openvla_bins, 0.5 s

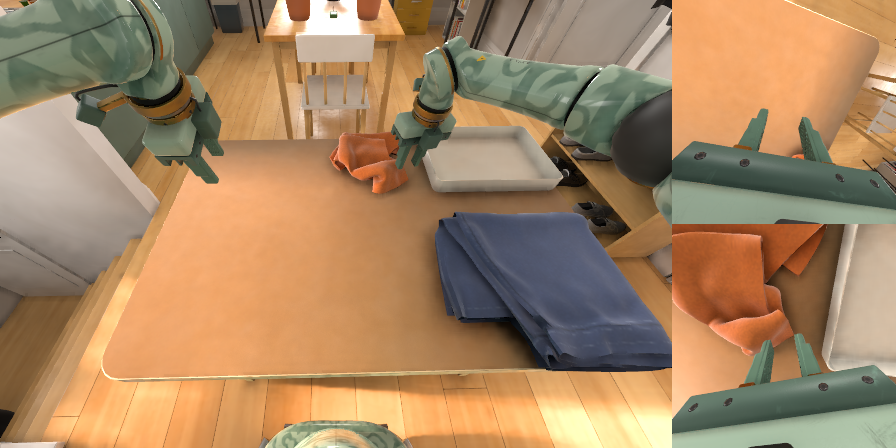R 166 -144 613, -8 51 85, 95 -21 22, 31. L -204 -101 440, 0 37 93, 0 -93 37, 44. Base. Head 0 53. Camera 462, 0 -61 -80

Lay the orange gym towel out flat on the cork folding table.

129 130 132 128 130 131 71 126 128 126 128 128 128 102 128 128 128 128 128
